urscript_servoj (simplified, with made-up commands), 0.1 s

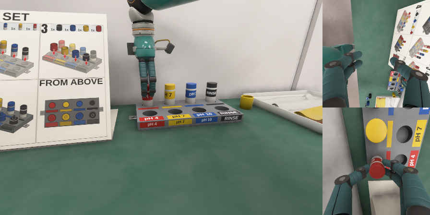R joints 109 27 -77 43 -89 89 39, 646 -72 890, 0 -3 -100, -100 0 0, 24, tips 0 -20 145, 12 21 146, -12 20 146. L joints 129 87 -66 114 -55 110 63, 369 248 1152, 0 1 -100, 100 -1 0, 64, tips 0 41 145, 12 -40 147, -12 -40 147. Torso joints 426. Base. Head -12 20. Camera 193 -19 1000, 92 -20 -34, -21 -98 0
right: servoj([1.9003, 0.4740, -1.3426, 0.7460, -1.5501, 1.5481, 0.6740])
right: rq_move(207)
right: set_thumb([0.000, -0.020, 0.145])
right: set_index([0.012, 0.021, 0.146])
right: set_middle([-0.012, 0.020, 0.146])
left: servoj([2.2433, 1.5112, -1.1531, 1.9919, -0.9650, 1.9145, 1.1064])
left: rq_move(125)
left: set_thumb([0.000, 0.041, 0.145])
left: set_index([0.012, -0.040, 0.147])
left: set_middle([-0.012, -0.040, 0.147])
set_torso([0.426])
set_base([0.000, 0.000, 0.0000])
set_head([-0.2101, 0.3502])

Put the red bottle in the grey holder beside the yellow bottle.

right: servoj([1.9015, 0.4695, -1.3432, 0.7396, -1.5500, 1.5485, 0.6718])
right: rq_move(211)
right: set_thumb([0.000, -0.021, 0.145])
right: set_index([0.012, 0.021, 0.147])
right: set_middle([-0.012, 0.020, 0.147])
left: servoj([2.2440, 1.5106, -1.1528, 1.9903, -0.9651, 1.9156, 1.1059])
left: rq_move(124)
left: set_index([0.012, -0.041, 0.147])
left: set_middle([-0.012, -0.041, 0.147])
set_base([0.000, 0.000, 0.0001])
